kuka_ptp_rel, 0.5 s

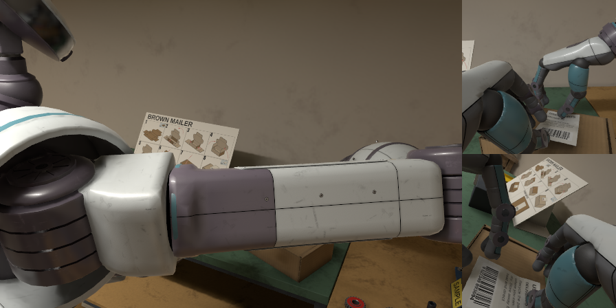R joints -56 129 63 93 147 -32 -69, 761 -151 943, 8 26 -96, 29 92 27, 31, tips 21 32 154, 30 84 155, 6 84 155. L joints 50 6 -54 120 -34 -87 82, 656 -145 959, 59 -32 -74, -78 -46 -42, 12, tips 21 -42 153, 30 -74 154, 6 -75 154. Torso joints 449. Base. Camera -109 -595 1470, 74 58 -34, 62 -78 3

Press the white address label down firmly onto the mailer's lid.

R: PTP_REL {A1 0.10, A2 -0.03, A3 -0.03, A4 0.07, A5 -0.03, A6 0.00, A7 0.08}
R: GRIP(41.8)
L: PTP_REL {A1 0.28, A2 6.42, A3 5.72, A4 9.77, A5 6.85, A6 -3.18, A7 -4.36}
L: GRIP(20.5)
L: SET_thumb({thumb_x -0.2, thumb_y 5.2, thumb_z 0.0})
L: SET_index({index_x -0.1, index_y -3.9, index_z 0.0})
L: SET_middle({middle_x 0.0, middle_y -3.3, middle_z 0.0})
